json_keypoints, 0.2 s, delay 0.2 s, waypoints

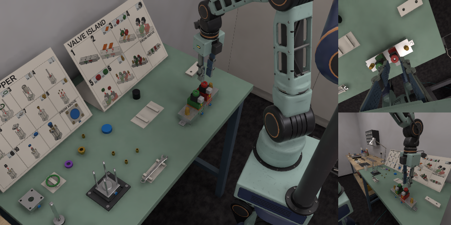R 371 -223 153, 0 0 -100, -37 -93 0, 31. Base. Camera 8 765 1115, 31 -59 -75, -89 -46 0
{"arm": {"points": [370.6, -222.5, 272.6, 380.4, -199.5, 152.5, 361.5, -246.4, 152.7]}, "base": [0.0, 0.0, 0.000]}

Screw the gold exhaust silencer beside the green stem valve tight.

{"arm": {"points": [370.7, -222.2, 315.4, 365.1, -188.3, 195.3, 375.7, -257.1, 195.6]}, "base": [0.5, 0.0, 0.000]}
